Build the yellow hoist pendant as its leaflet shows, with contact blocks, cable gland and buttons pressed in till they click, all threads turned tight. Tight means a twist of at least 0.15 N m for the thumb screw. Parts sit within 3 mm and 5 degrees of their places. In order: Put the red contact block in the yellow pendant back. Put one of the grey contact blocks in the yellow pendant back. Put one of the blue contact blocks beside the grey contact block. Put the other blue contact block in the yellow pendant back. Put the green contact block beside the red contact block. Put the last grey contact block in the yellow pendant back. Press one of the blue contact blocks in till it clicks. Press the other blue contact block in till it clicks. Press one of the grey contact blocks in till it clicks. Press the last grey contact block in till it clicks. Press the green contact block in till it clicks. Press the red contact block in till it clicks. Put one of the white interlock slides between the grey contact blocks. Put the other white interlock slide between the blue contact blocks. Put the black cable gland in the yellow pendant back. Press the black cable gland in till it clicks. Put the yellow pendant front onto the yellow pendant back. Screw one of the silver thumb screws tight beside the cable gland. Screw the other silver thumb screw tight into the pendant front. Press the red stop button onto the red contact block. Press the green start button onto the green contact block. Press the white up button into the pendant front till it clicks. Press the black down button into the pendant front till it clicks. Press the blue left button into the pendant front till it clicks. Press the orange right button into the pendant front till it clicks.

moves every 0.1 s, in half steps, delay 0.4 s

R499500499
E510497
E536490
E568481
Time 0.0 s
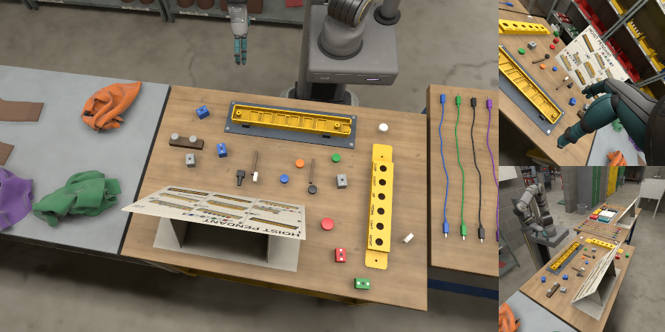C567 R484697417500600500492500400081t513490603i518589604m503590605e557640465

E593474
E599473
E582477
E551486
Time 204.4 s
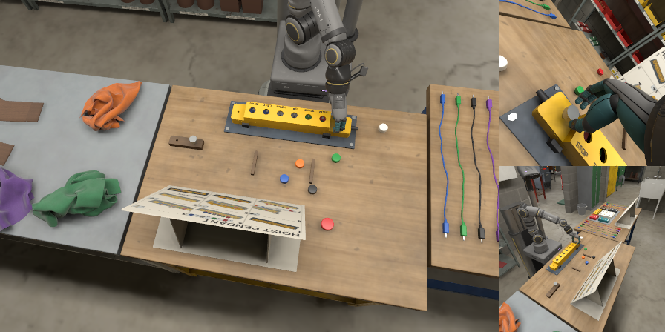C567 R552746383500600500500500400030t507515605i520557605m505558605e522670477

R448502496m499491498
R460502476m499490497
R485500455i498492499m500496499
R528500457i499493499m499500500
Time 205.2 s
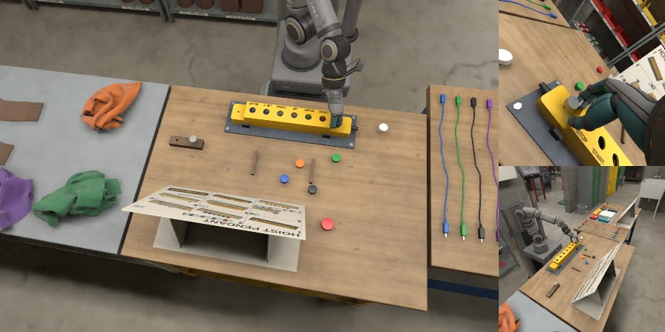C567 R549746386500600500500500400026t513520605i520559606m505557604e519671480

R465500529t502502500
R450502509
R447502495t499500500m499491498
R462502475t499500500m499490497
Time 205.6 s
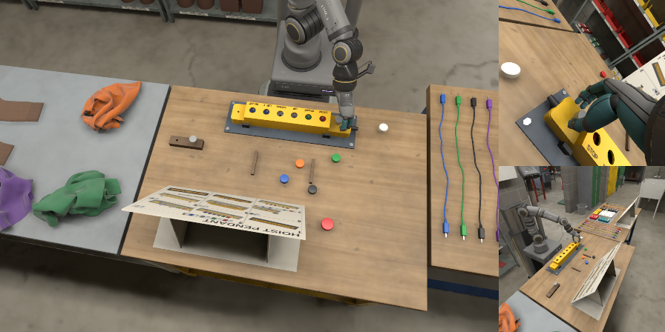C567 R557746386500600500500500400027t511518605i520558605m505558605e521671478

R485502455i498492499m500496499
R528500457i498494499m499500500
R558500478i499499500m500502501
R554500517
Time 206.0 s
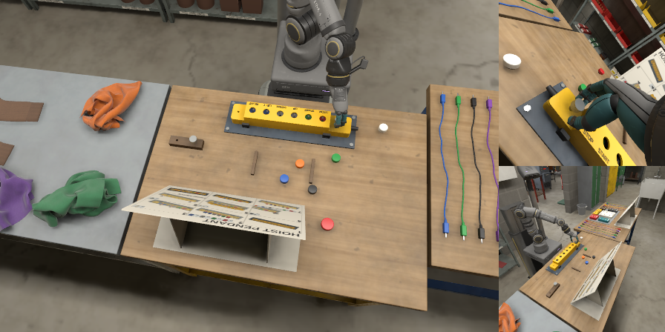C567 R551746389500600499500499400030t513520605i522565606m506561606e518672483

R532500544t507505500i501501500e479506524
R493500542t507507500
R465500529t502502500
R450500509
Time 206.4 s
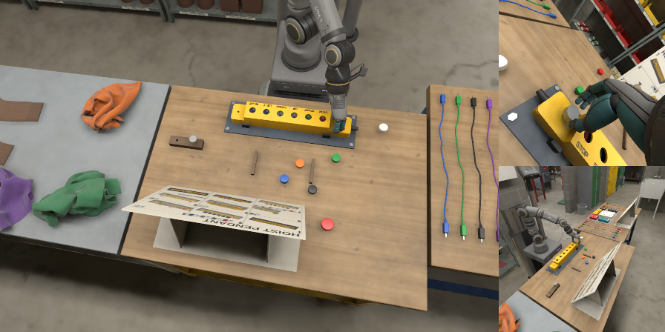C567 R552746383500600500500500400029t506516604i519557605m505558605e522670477

R451502498m499491498
R477502489m499490498
R509502482i497492499m500496499
R521500482i497491499m500500499
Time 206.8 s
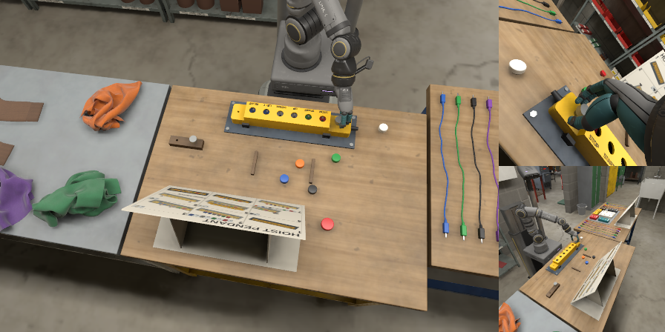C567 R555746389500600499501499400029t514521605i520558605m506566607e518671481

R518500490i498493499m500502500
hold
Ri501500500
hold
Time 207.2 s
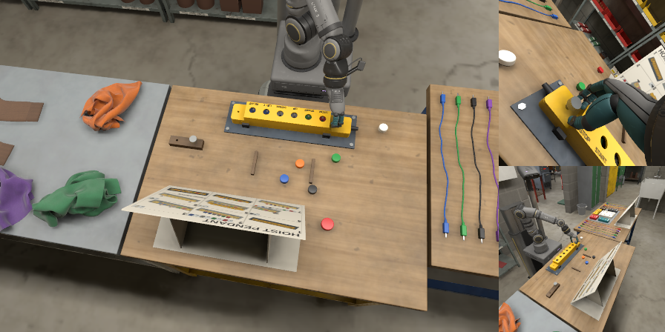C567 R551746388500600500500500400026t513520605i521562606m505557605e518672481

Ri501501500
hold
Ri500501500
hold
Ri500501500
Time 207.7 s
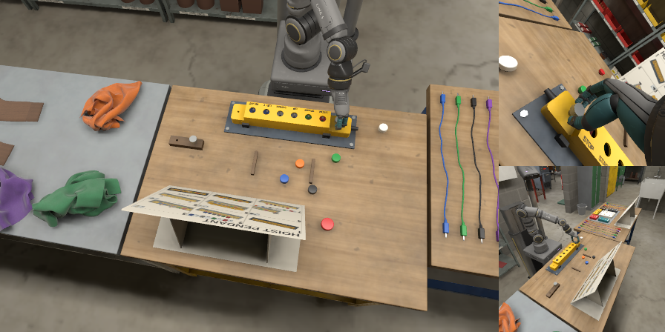C567 R553746387500600500500500400025t513520605i520557605m505559605e519671479

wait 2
R499500498t499506500i500496500m500496500
hold
R501500497i500495500m500496500
Rt500501499m500496500
Rt501512496i499495498m500496498
Rt503524491i498490497m500491496
Rt504533485i498486495m499486493
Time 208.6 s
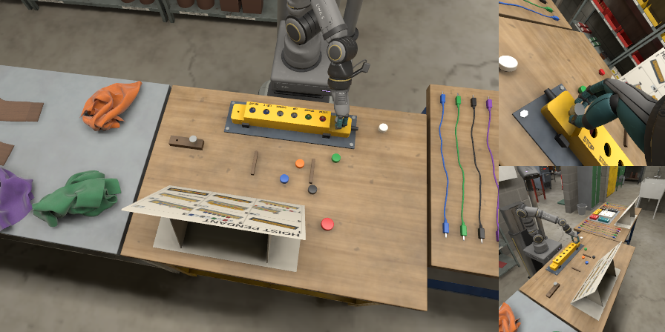C567 R553746387500600500500500400019t512524605i520556605m505556605e519671479

R499500498500502500500
R499498498500516500500t505531486
R499498496500532500500
R499498496500544500500
R499500496500548500500
R499500496500550500500
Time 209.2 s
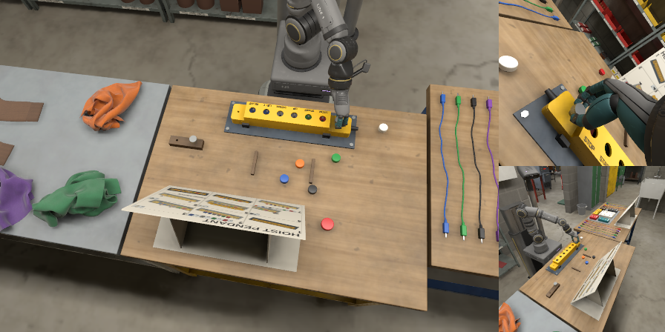C567 R553747387500600500499500400015t512526604i520553605m504554604e520671479

R497500497500552500500
R497498497500552500500
R497498497500552500500
R497500497500550500500
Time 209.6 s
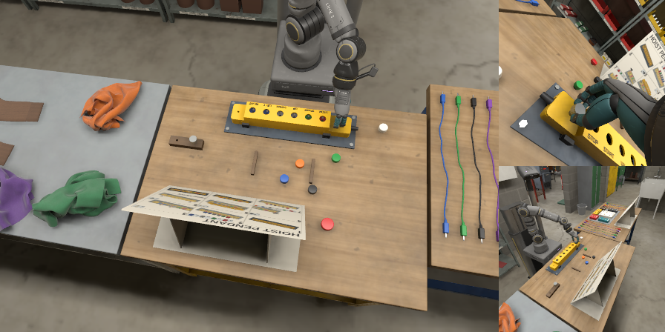C567 R553747387500600500476500403015t512526604i520553605m504554604e523670478

R497500497500550500500
R497500497500552500500
R497498497500552500500
R495500497500552500500t508531485
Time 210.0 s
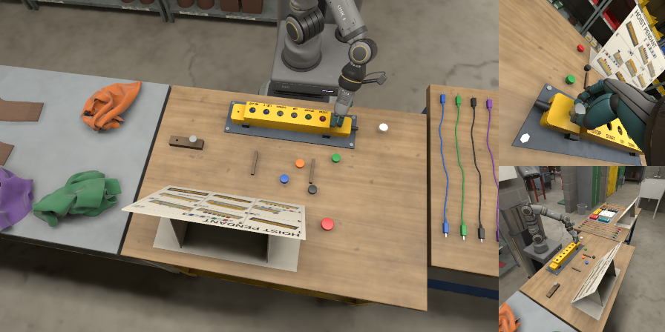C567 R553747386500600500449500414015t511526604i521553605m504554605e528670474

R496500499500552500500
R496498499501552502500
R496498499503552501500t511531485m500485493
R495498497502552499500
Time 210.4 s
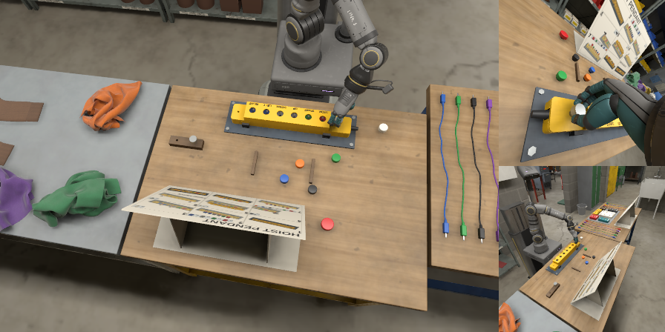C567 R554747386500600500426500433015t509526604i521552605m504555605e532670469

R494500500500550500500
R494500500500542500500t513530485i496487495
R494500500500530500500
R498500501500496500500
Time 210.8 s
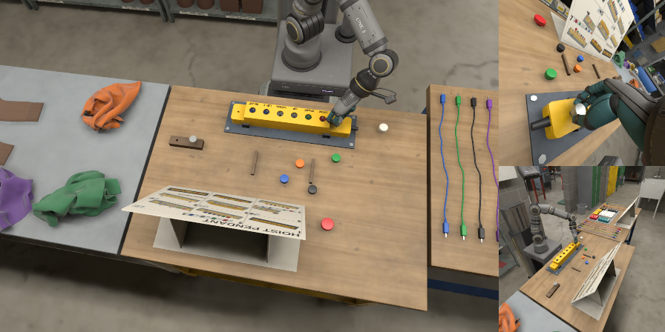C567 R554747386500600500410500457014t508527604i521552605m505555605e536671463

hold
Rt516531485
hold
hold
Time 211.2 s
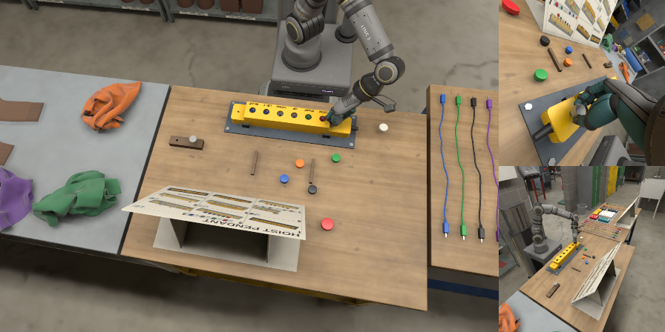C567 R554747386500600500403500476014t507527604i520552605m506555605e540672458

Rt513525490i498489496m499487495
Rt505510497i499496498m500495498
Rt499500500i500501500m500501500
Rt500499500
Rt500498500i500502500m500502500
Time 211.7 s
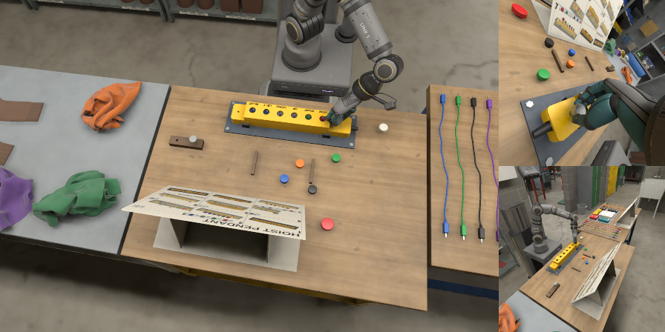C567 R554746386500600500405499469015t508526604i520552605m505555605e539672459

Rt501498500i500502500m500503500
Rt501495500i500505500m500506500
Rt503489500i500512500m500514500
Rt503489500m500517500
R496500499t503492500i499507500m500518501
Rm499518501
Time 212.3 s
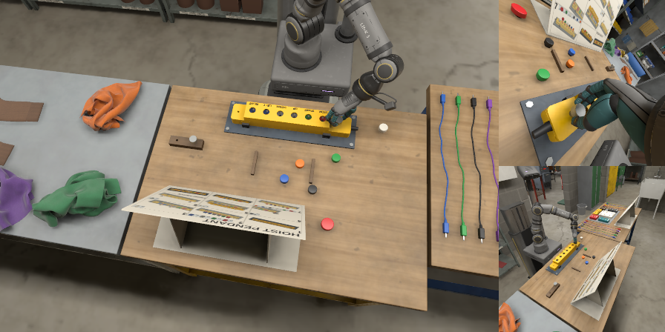C567 R554746386500600500405500470020t508523604i521556605m505557604e539672459

Rt502499500m499517502
R491500499m499518502
R489478498m499519502
R480452498500498500500m499520502
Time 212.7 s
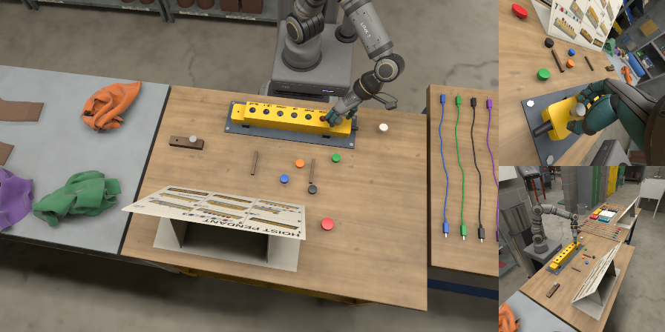C567 R554746386500600500405499470039t511513604i520566605m506563603e539672459

R441436495500488500500
R404442492499476498500m500499500
R372462489500466500500m501487500
R352478487500460500500m501484500
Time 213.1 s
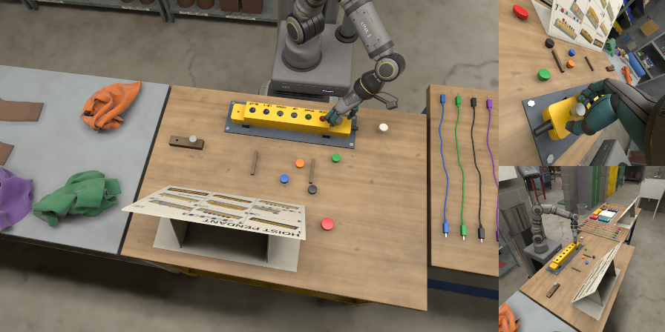C567 R554745386500600500405500470043t513512604i520566605m505570604e539671459

R346492487500458500500
R344496488500456500500
R344500488500456500500
R343500486500456500500
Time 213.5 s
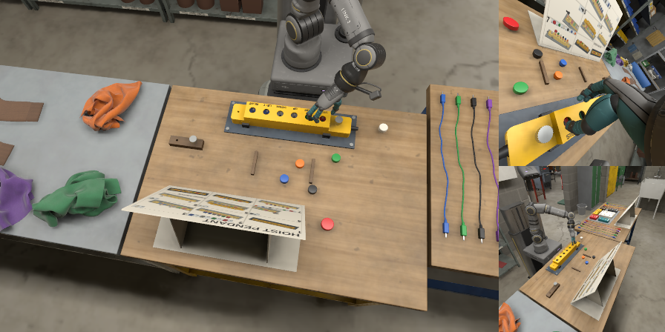C567 R538736385500600500410500457046t513512604i520566605m505574605e532670467

R343500486498458501500
R343500486498458501500e480502490
R348500486498460501500
R352502487500460500500
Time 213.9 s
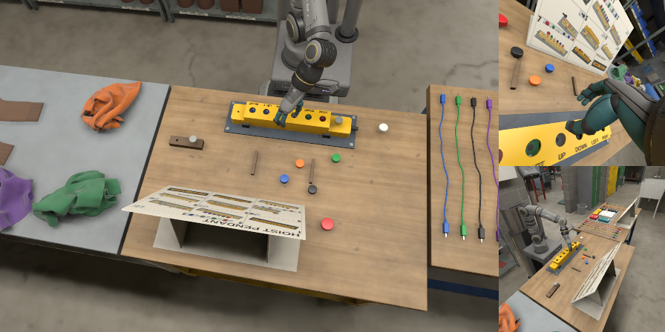C567 R512735383501600500424501435042t513512604i520566605m505567605e525670477

R367502488499464503500
R387496490497470503500
R403492489497474505500
R407492487497474505500
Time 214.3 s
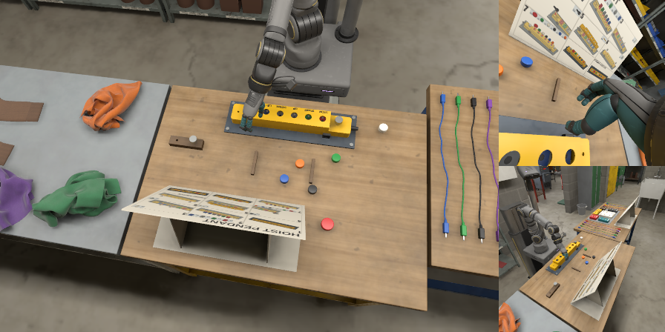C567 R486736381502600501442502419042t513512604i520566605m505567605e522670476

R391502484497470503500
R372514484498464501500
R369536487497464499500
R387554490497466499500
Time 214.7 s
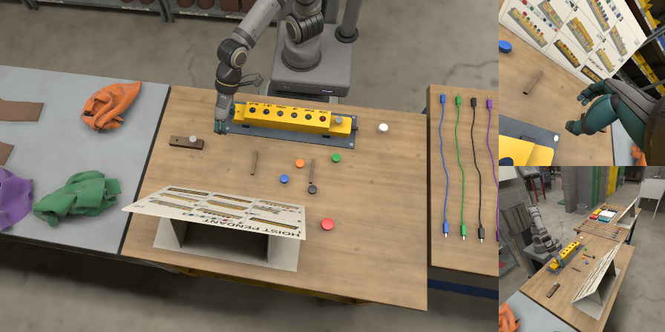C567 R467735379501600502456502410042t513512604i520566605m505567605e527671461

R424564494
R461560496498488501500
R487540498
R497520499498498501500
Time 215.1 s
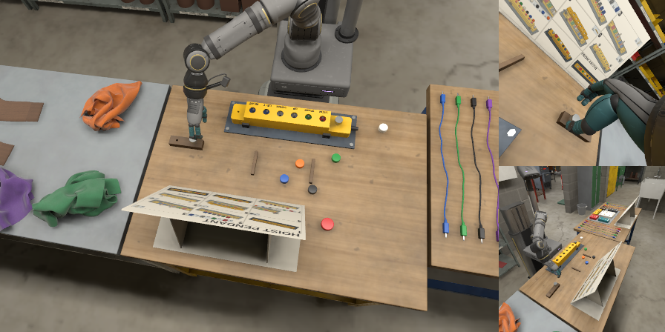C567 R447738377500600502475502403042t513512604i520566605m505567605e521678441

hold
hold
hold
hold
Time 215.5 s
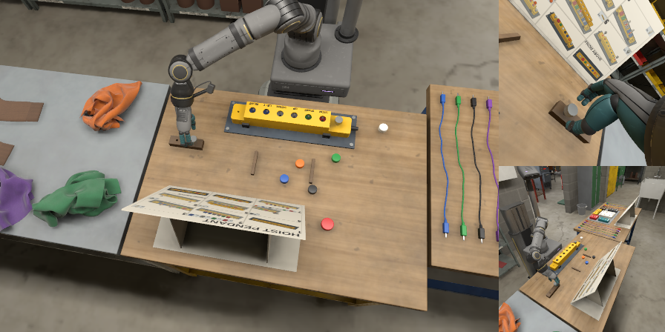C567 R439747377500600501482501402042t513512604i520566605m505567605e511685434

hold
hold
R502498499
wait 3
R501506496t500502500i500498500m500497500
R502514493t500504500i500496500m500495500
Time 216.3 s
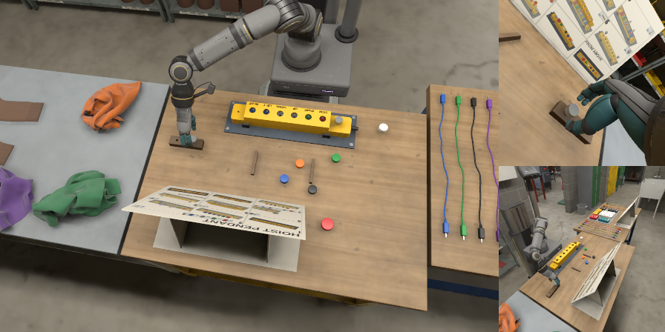C567 R440748376500600500482500402042t513512604i520566605m505567605e511685434

R502520493i500496500m500495500
R503518495t500504500i500496500m500495500
R501512497t500504500i500496500m500495500
Ri500496500m500495500
R500502500t500503500i500496500m500495500
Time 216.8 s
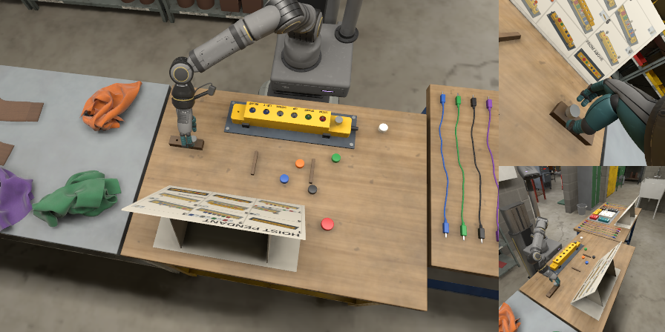C567 R440749376500600500482500402037t513514604i520564605m505563605e511685434

Rt500503500i500496500m500495500
Rt500503500i500496500m500495500
Rt500504500i500496500m500495500
Rt500504500i500496500m500495500
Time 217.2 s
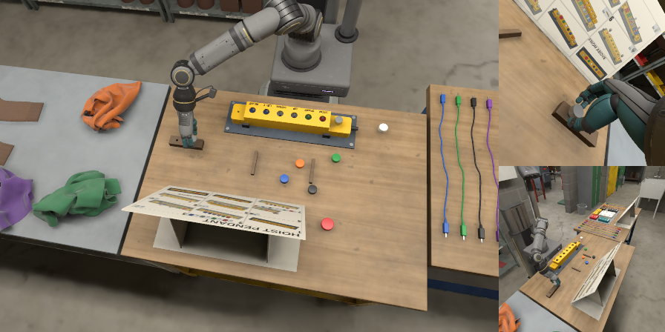C567 R440751375500600500482500402028t513518604i520559605m505558605e511686433

Rt500499500i500496500m500500499
Ri500496500m500500499
Rt500501500i500501500m500498499
Rt500509499i500499500m500495499
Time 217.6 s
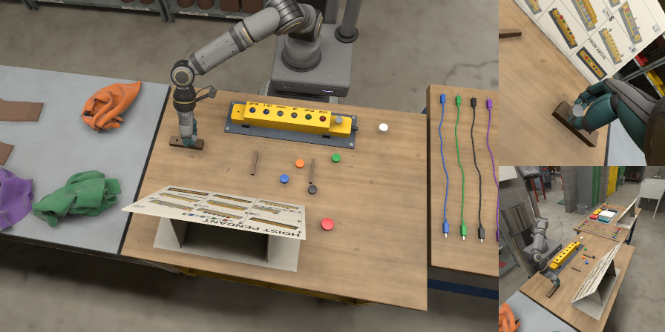C567 R440751375500600500482500402020t513521604i520555605m505553606e511686433

Rt501514497i500497499m500493498
Rt500511498m500495498
Rt500510497i499495498m499493497
R500482500500498500500t500511497
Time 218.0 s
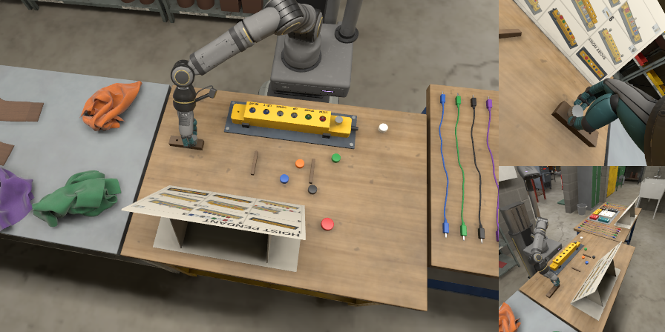C567 R440751375500600500482500402020t513520605i520553605m505552605e511686433

R503450501
R516414509503492501500t501512497m500493497
R539388523508484499500e527470529
R571390541514470497500t501513497i499495499m500492497
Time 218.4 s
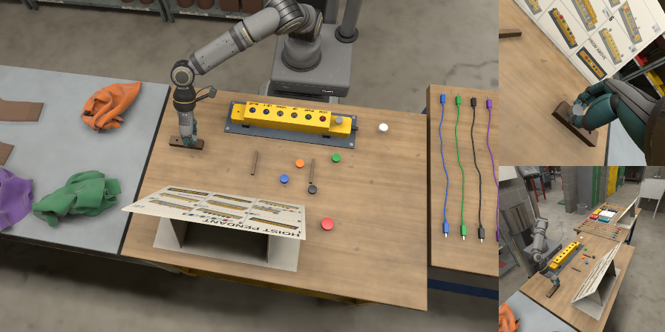C567 R440751375500600500482500402017t513522604i520552605m505552605e511686433

R602416558520458497500t501514496i499494498
R624452574525448498500t501516495i499493498m499491496
R638484582525444500500
R629514576525446500500
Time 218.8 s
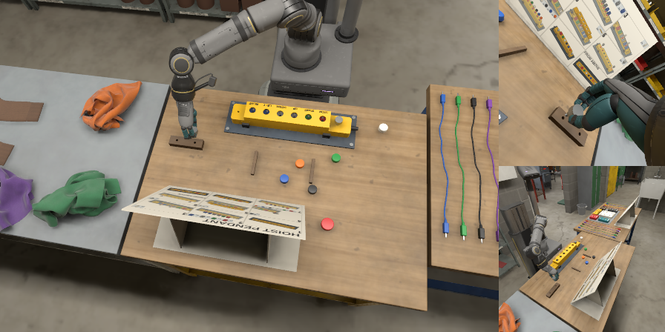C567 R444737378500600502488502401017t513523604i520553605m505552605e513683436

R608546563522454501500
R574564543515468501500
R539566523
R516550509
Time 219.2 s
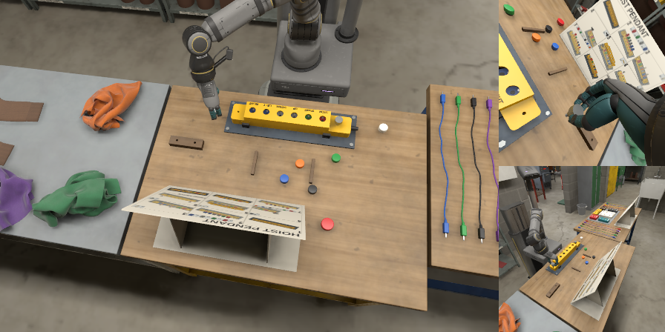C567 R464729390498599515517515403016t513523604i520553605m505552605e522674449

R504528501
hold
Rt500515496
R500500500
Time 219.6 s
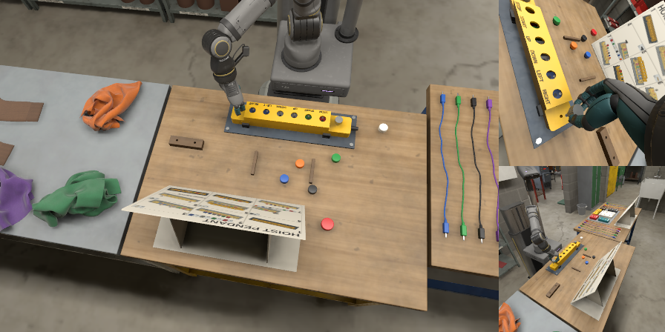C567 R476739397493597522533523408016t514523604i520553605m504552605e524671461

hold
hold
hold
hold
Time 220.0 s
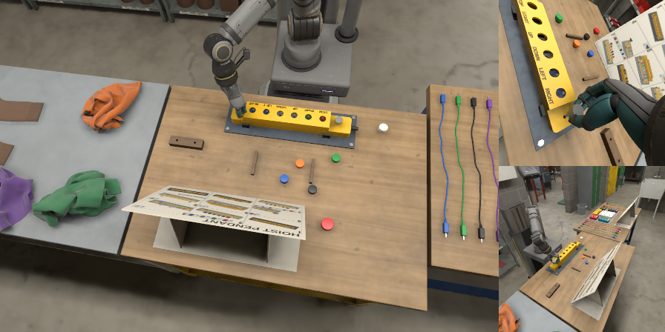C567 R476741397494597522533523408016t513523604i520553605m504552605e524671460

hold
R497504499504500499500
R496508499506500498500
R494510500
R496510501
R499506498499500498500
R501504497495502497500
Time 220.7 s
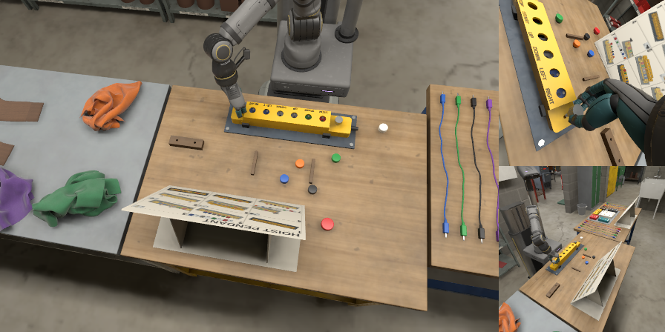C567 R476741397494597522533523409016t513523604i520552605m504552605e524671460

R499502503485502494500
R497502510476500491500
R494502513471500491500
R494504513473500490500
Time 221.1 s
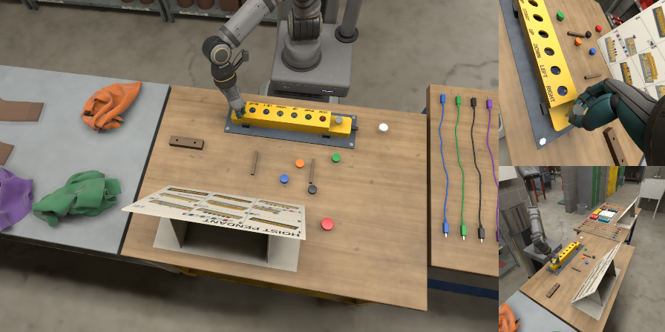C567 R476743398495597524533525409016t513523604i520552605m504552605e524672458

R495504510481500494500
Rt499515496m500490496
hold
hold
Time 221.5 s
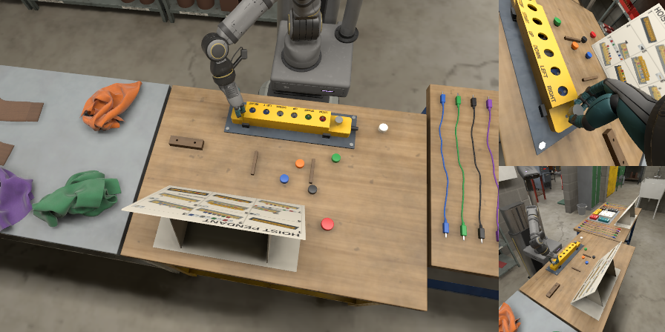C567 R476743398499599513534513407016t513523604i520552605m504552605e524671461

hold
R499502503494500502500
R497504505491500503500
R497504505
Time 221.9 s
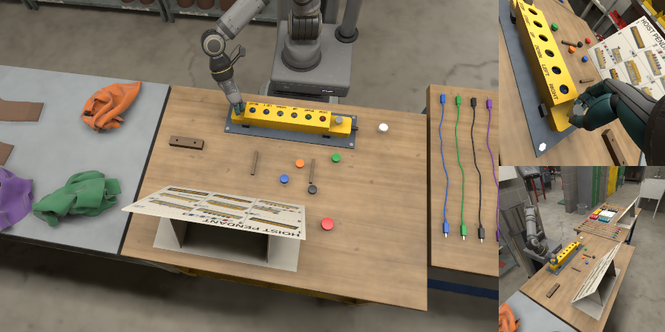C567 R475744399501600505534504406016t512523604i519552605m505552605e523671462

R499504503494504502500
R499502503498526501500
R499502503500550500500
R497500503500570500500
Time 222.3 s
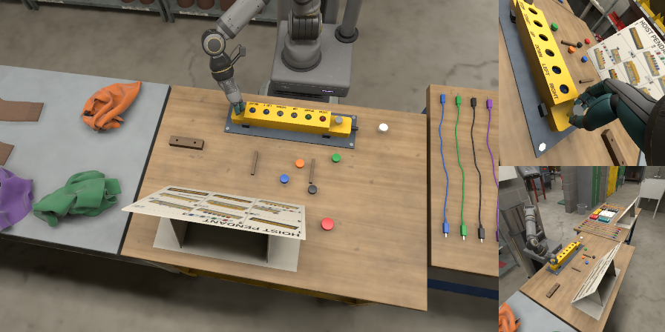C567 R475744400501600502534502406016t512523604i520552605m505552605e523671464

R496500501500578500500
R496500501500580500500t502513496m500488495
R498500501498576501500
R498500501498554501500
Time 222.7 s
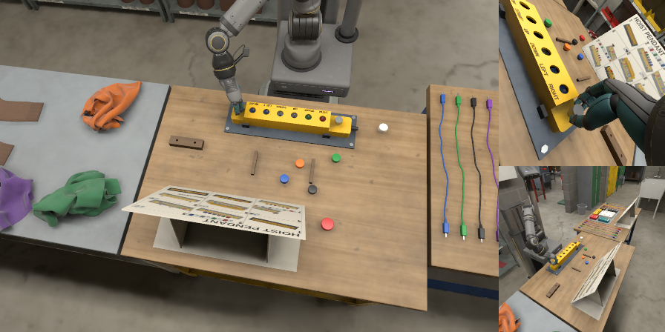C567 R475745400500600500523500403016t512524604i520553605m505552606e524670469

hold
R498500501
hold
hold
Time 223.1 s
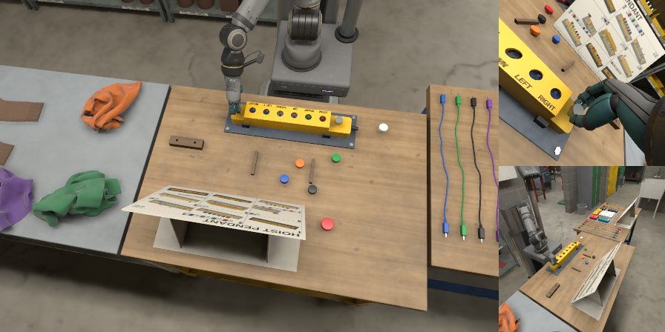C567 R475745400501600501478501402016t512524604i520553605m505553606e526670480

Rt500510497i499494498m500491496
R494500500t500503499i500498499m500497499
R477500493t500499500i500501500m500501500
R466500486t500499500i500502500
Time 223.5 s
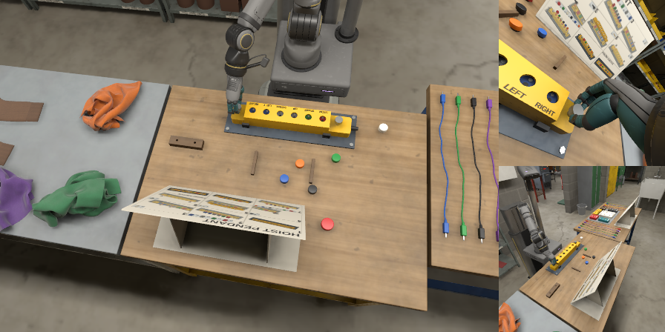C567 R475745400500600500466500406016t513524604i520553605m505552606e528671482

R494500475t499499500i500502500m500503500
R537500473t500500499i500503500m500504500
R555500500t501500499i500503500m500504500
R546500531t506504500
R508500544t505505500
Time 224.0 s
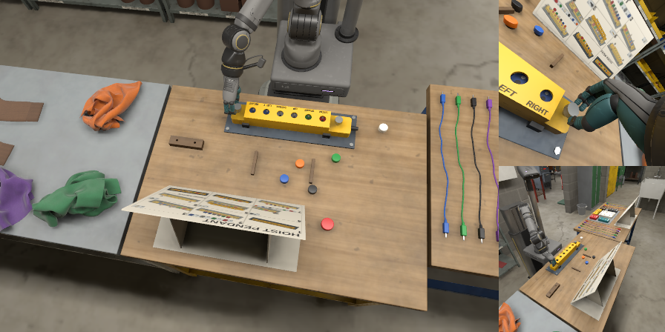C567 R472745399501600500466500406021t513520605i520554605m505553606e527670479

R479500537t501503500i500501500m500503500
R458502525
R451502512m499492497
R454502488m499491497
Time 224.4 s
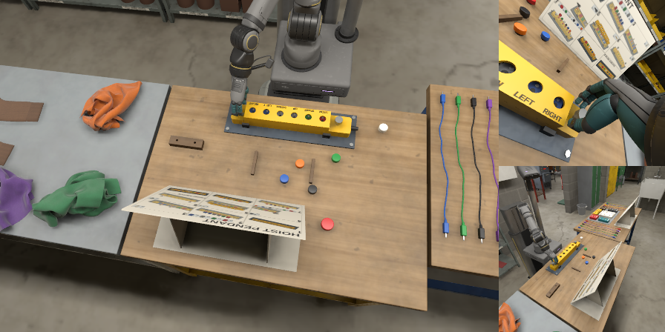C567 R479745400500600500466500406028t512518604i520558605m505559606e528671483

R470502462i497491499m499496499
R512500449i498493499m500500501
R549500458i500498500m500501501
R558500497i500501500
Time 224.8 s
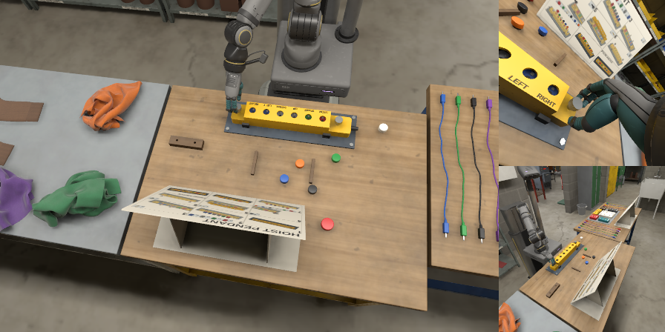C567 R473745403500600499467500406030t513520604i522565606m505560605e528671485

R546500531t507505500i501502500
R510500543t506507500
R479500537t502502500
R458502525
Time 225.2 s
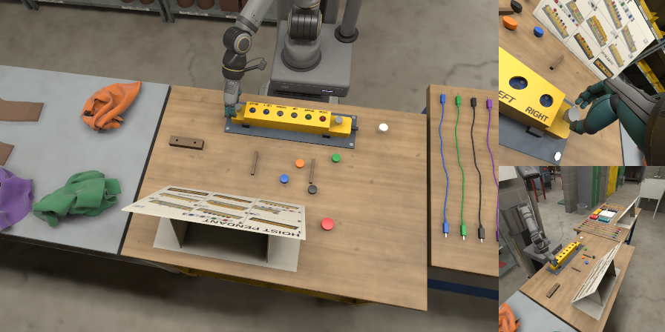C567 R475745397500600500466500406031t506514604i520557605m505559606e526670479

R451502512t499499500m499491498
R454502488i498495500m500490497
R470502462i497491499m500496498
R512500449i498493499m501500500
